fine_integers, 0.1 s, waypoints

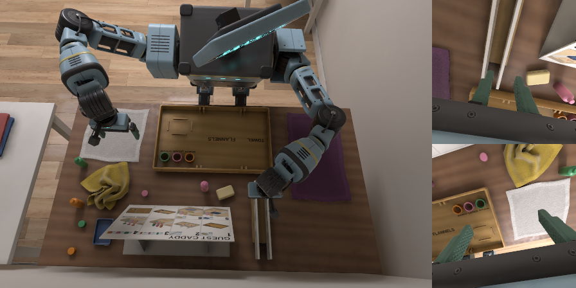R 445 -358 293, 0 0 -100, 0 -100 0, 110. L 607 150 159, -1 0 -100, 4 -100 0, 35. Base. Camera 831 -15 1157, -39 -1 -92, -4 100 1
44468,-35823,29261,-31406,37,-14,11000,60702,14982,15879,-31393,-573,224,3460,0,0,0

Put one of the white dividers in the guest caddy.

44475,-35745,29260,-31415,20,-11,11000,64725,15129,14680,-31398,-441,77,3460,9,-20,0
